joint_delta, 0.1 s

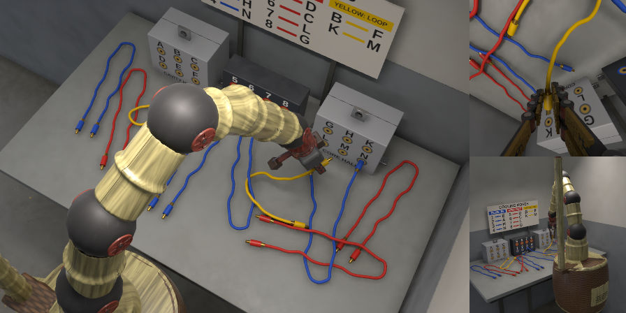R joints 20 19 22 102 -26 13 37, 631 -242 155, 35 -23 -91, 54 84 0, 15. Torso joints 257. Base. Camera -112 -385 1450, 44 23 -87, 50 -86 2

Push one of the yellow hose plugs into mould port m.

R524550428519728487180485 B500500500
